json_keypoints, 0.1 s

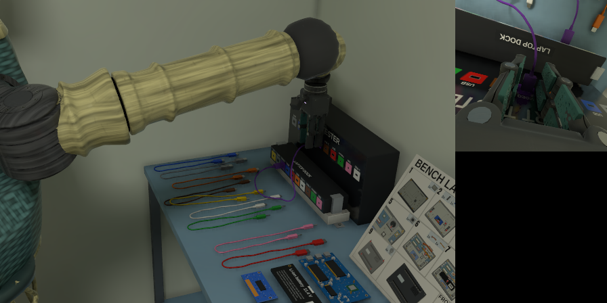R 924 -354 158, 0 0 -100, 61 79 0, 29. Base. Camera -470 -927 862, 76 47 -45, 53 -85 2
{"arm": {"points": [924.2, -354.3, 278.0, 909.4, -373.2, 157.9, 939.3, -334.5, 158.1]}, "base": [0.0, 0.0, 0.000]}

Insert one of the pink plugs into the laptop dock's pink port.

{"arm": {"points": [920.9, -356.2, 296.4, 906.0, -375.3, 176.3, 936.0, -336.5, 176.4]}}
